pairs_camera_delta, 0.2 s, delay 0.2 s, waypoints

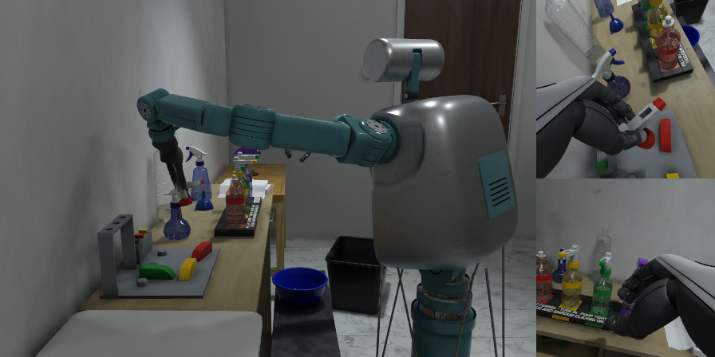R 101 -80 1675, -41 86 -31, -91 -38 16, 32, tips 15 24 124, 21 70 125, 4 71 125. L -227 18 1238, 32 94 -7, 27 -16 -95, 12, tips 15 -33 124, 23 -60 125, 6 -59 125. Base. Camera 1225, -2 -98 -21

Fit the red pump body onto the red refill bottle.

R: position x=+0 y=+0 z=+0 rotation rx=+0.2 ry=+0.8 rz=-0.1 thumb thumb_x=+0 thumb_y=+0 thumb_z=+0 index index_x=+0 index_y=+0 index_z=+0 middle middle_x=+0 middle_y=+0 middle_z=+0 | L: position x=+57 y=-55 z=+48 rotation rx=-12.6 ry=-30.4 rz=+0.9 grip=-12 thumb thumb_x=+2 thumb_y=-17 thumb_z=-5 index index_x=-1 index_y=+9 index_z=-3 middle middle_x=+0 middle_y=+9 middle_z=-4 | base forward=+0 left=+0 turn_left=+0.0
